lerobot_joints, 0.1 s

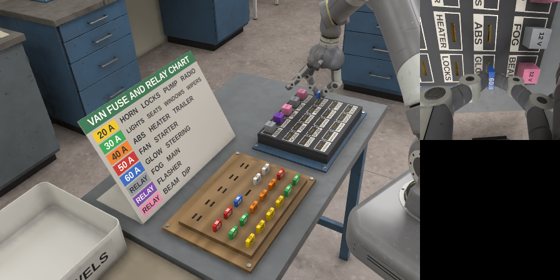R joints 23 43 -9 81 -4 62 -73, 645 -301 63, 9 3 -99, 94 33 10, 1, tips 0 -12 175, 30 103 173, 0 13 177, -30 103 173. Torso joints 725. Camera -207 689 799, 69 -43 -58, -58 -81 -9
{"j1.pos": 23.3, "j2.pos": 42.6, "j3.pos": -8.7, "j4.pos": 81.5, "j5.pos": -4.0, "j6.pos": 62.1, "j7.pos": -73.1, "grip.pos": 1, "thumb_x.pos": 0.0, "thumb_y.pos": -12.2, "thumb_z.pos": 174.7, "index_x.pos": 30.3, "index_y.pos": 102.9, "index_z.pos": 173.5, "middle_x.pos": 0.0, "middle_y.pos": 12.5, "middle_z.pos": 177.2, "ring_x.pos": -30.3, "ring_y.pos": 102.9, "ring_z.pos": 173.5, "t1.pos": 725.3}

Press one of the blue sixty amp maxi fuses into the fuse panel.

{"j1.pos": 23.3, "j2.pos": 42.7, "j3.pos": -8.7, "j4.pos": 81.5, "j5.pos": -3.9, "j6.pos": 61.9, "j7.pos": -73.1, "grip.pos": 0, "thumb_x.pos": 0.0, "thumb_y.pos": 19.3, "thumb_z.pos": 154.8, "index_x.pos": 30.3, "index_y.pos": 107.9, "index_z.pos": 170.0, "middle_x.pos": 0.0, "middle_y.pos": -37.5, "middle_z.pos": 141.2, "ring_x.pos": -30.3, "ring_y.pos": 108.0, "ring_z.pos": 170.0, "t1.pos": 725.3}
